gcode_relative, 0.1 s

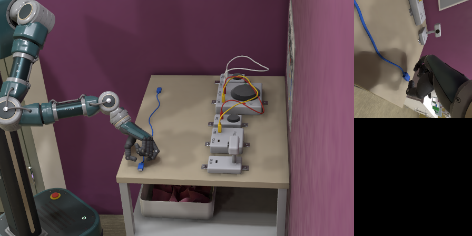R 85 -623 824, -41 -36 -84, 65 -76 0, 17, tips 17 25 107, 17 70 108, 6 43 74, -10 40 66, -22 39 59. Base. Camera -860 -1865 1981, 56 63 -54, 72 -70 -6

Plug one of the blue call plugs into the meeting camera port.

G91 G1 X0.4 Y0.3 Z-6.1 A0.1 B0.0 C0.3 S17.1
